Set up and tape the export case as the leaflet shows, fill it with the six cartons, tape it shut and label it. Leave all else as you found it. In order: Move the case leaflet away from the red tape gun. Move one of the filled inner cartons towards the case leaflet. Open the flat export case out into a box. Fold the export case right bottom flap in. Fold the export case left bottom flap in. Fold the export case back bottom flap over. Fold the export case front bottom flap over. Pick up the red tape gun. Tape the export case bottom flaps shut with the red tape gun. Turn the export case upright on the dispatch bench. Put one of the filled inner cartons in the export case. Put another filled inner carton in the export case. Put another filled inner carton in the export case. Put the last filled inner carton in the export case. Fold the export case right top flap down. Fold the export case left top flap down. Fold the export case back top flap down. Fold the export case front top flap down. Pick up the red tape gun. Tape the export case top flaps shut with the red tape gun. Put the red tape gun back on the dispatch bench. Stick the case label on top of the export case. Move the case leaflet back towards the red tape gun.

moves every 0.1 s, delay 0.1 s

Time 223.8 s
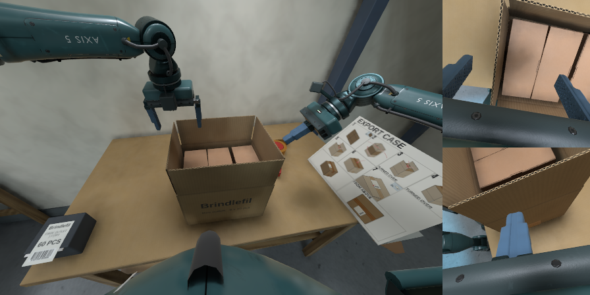C541 R549572339430571492490501599000e623534277 L468561344499599512599500512110e410502290 E496541

hold
hold
hold
hold
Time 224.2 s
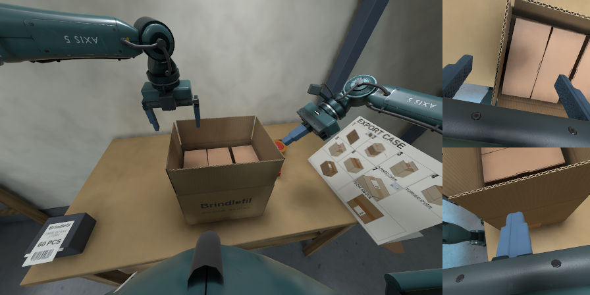C541 R549572339430570491487500599000e623534277 L468561344498599512599500513110e410502290 E496541

hold
R501500500
hold
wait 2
R494503500 L502513499500499500500
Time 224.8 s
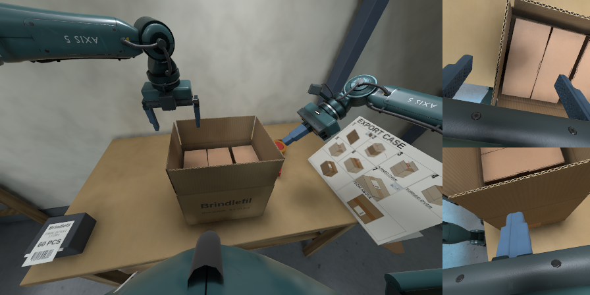C541 R549572339430571491487500599000e623534277 L468561344498599512599500513110e410502290 E496541

R488506500500499500500 L503526499
R486508500 L502533499500499500500
R485507500500499500500 L503531499500499500500
R481503499500499500500 L507519500e506504505
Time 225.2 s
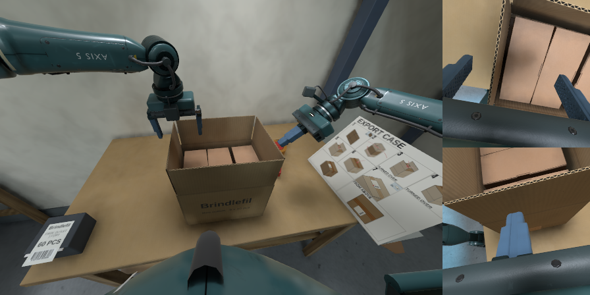C541 R545574339430571490486500599000e622535279 L469569344498599512599500514110e410505292 E496541

R477501497e492495511 L512507501
R475502496 L514499502
R473505495 L515498502
R473510496 L517499503
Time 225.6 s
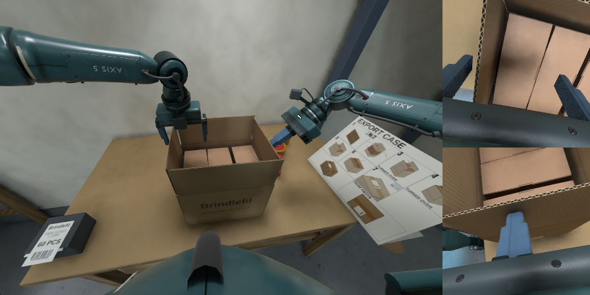C541 R536575338430571490485500599000e619534283 L473574344498599512599500514110e413506294 E496541

R473515496 L520501503
R477519496 L522503504
R482522497 L524505504
R490524498 L525509504
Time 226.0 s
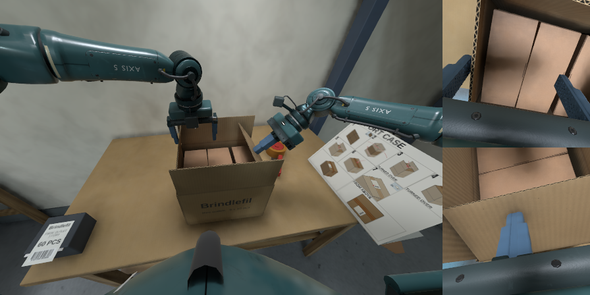C541 R526580336430570490485500599000e616535287 L481574345498599512599501514110e421506297 E496541

R496525499 L526512504
R501524500 L525515504
R503521501 L522518504
R505518501 L519520504
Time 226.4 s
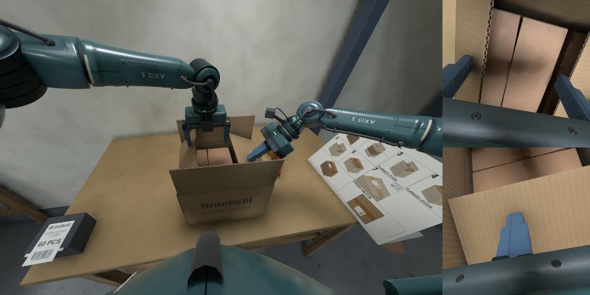C541 R523588336429570490485500599000e615538289 L490579347497599512599501514110e429509300 E496541

R505516501 L517523503
R505513501 L513523503
R505510501 L510523502
L507521502
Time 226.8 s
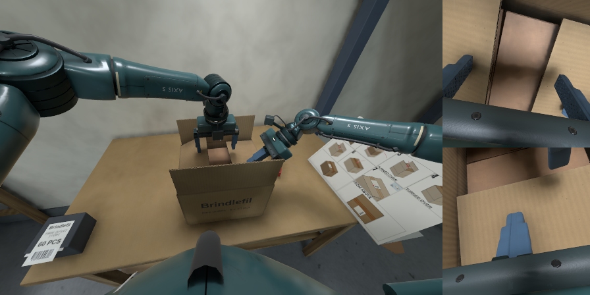C541 R523593336429570490485500599000e615540289 L497587348497599512599501514110e436514303 E496541

L505518502
L503514501
R505503501 L501510501
R506483500e503488497 L501506501e498502500
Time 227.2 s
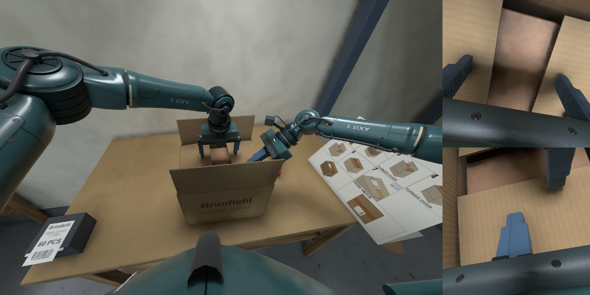C541 R523593336429569490485499599000e615541289 L499594348498599512599501514110e438518305 E496541

R508459498e505479493 Le500499500
R507443497
R506443496
R505451491
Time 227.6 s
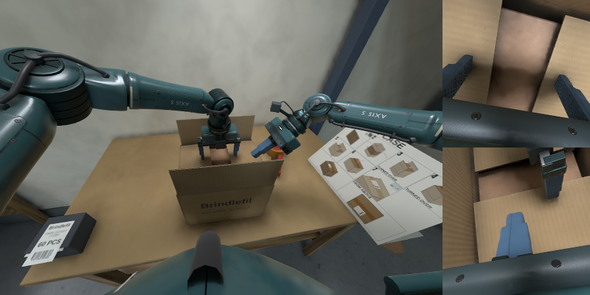C541 R526577335430571490485500599000e617533286 L499595348498599512599500514110e438518305 E496541

R505459483
R504472470
R503482459
R502492450e518500470
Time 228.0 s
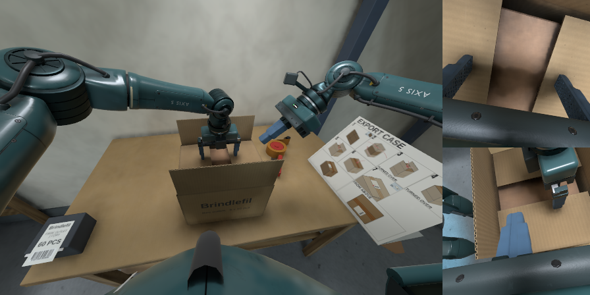C541 R528562328430571490485500599000e621530281 L499595348498599512599500514110e438518304 E496541

R501499447e518503468
R500510457e514507474
R499521473e508508484
R497531489e503508495
